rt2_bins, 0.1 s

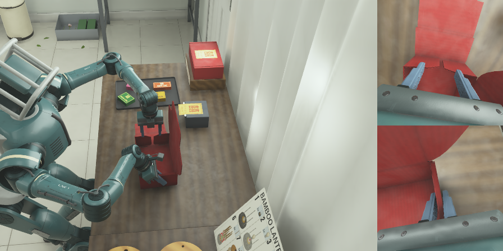R 532 -101 40, 57 -2 -82, 12 -99 10, 13. L 484 133 83, 1 0 -100, 100 6 1, 66. Base. Camera 536 -1081 1341, 7 71 -71, 100 -6 3

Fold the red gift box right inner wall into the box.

0 128 128 128 128 128 128 236 128 128 128 128 128 128 99 128 128 128
